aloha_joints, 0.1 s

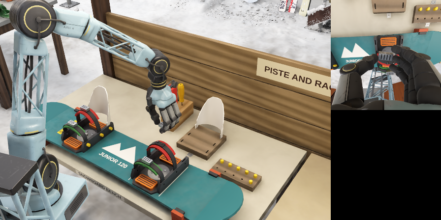R joints -6 18 -42 117 14 50 68, 522 -280 261, -1 -3 -100, -37 -93 3, 38, tips 0 -33 175, 30 22 177, 0 28 179, -30 21 177. Torso joints 544. Base. Camera -652 -810 1239, 75 33 -58, 36 -93 -6
[-0.103, 0.312, -0.737, 2.046, 0.238, 0.864, 1.184, 0.25, 0.000, -0.033, 0.175, 0.030, 0.022, 0.177, 0.000, 0.028, 0.179, -0.030, 0.021, 0.177, 0.544, 0.000, 0.000, 0.000]

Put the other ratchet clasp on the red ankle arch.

[-0.090, 0.238, -0.737, 2.128, 0.167, 0.835, 1.057, 0.15, 0.000, -0.028, 0.174, 0.030, 0.022, 0.177, 0.000, 0.020, 0.177, -0.030, 0.021, 0.177, 0.544, 0.000, 0.000, -0.001]
